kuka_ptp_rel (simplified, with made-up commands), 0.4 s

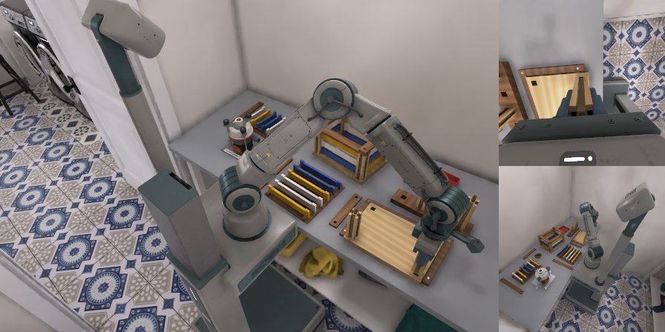R joints 33 43 -49 98 38 57 -8, 273 -485 112, 0 0 -100, -100 -4 0, 30. Torso joints 542. Base. Camera -329 -557 975, 45 57 -69, 70 -71 -13

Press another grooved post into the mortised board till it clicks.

PTP_REL {A1 0.98, A2 1.62, A3 1.55, A4 0.55, A5 1.37, A6 -2.12, A7 -0.92}
GRIP(19.6)
